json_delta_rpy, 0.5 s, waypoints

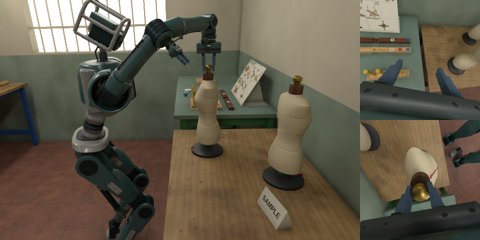R 509 -145 439, 1 -1 -100, -94 34 -1, 32. L 516 288 409, 61 -36 -71, -50 -87 1, 76. Base. Camera 92 -1274 651, 22 90 -37, 97 -24 -2

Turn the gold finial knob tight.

{"right": {"position": {"x": 0.0, "y": 1.9, "z": 3.2}, "rotation": {"roll": 0.4, "pitch": -0.8, "yaw": -25.2}, "grip": 0.00}, "left": {"position": {"x": -0.6, "y": 0.6, "z": 0.1}}}
